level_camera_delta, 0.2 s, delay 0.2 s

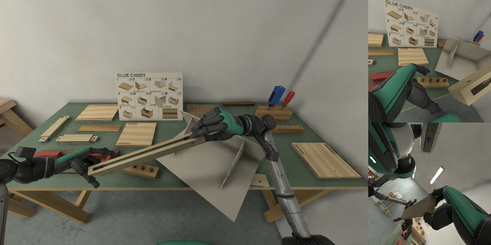R 32 261 235, -92 39 -11, -34 -89 -30, 23, tips 13 28 123, 24 77 125, 5 55 120, -10 43 56, -22 42 51. L -274 418 234, 74 66 -11, -6 -9 -99, 96, tips 15 12 123, 24 -105 124, 6 -106 126, -10 -40 66, -21 -39 60. Base. Head 0 39. Camera 559, 0 66 75, 100 0 0

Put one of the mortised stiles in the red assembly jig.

R500499499500500501485t506538482i496471493m500500500r500500500l500500500 L500500499t500500500i500500500m500500500r500500500l500500500 B499514500 E500500
